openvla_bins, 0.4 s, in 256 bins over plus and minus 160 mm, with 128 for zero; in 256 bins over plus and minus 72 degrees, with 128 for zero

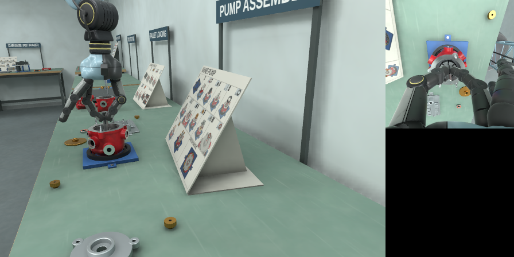R -265 -43 856, -2 96 26, -95 7 -31, 0, tips 0 -13 176, 30 111 168, 0 11 178, -30 110 168. Base. Camera 338, -2 -96 -28

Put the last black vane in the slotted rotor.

129 138 132 128 129 128 0 128 128 128 128 128 128 128 128 128 128 128 128 128 128 128
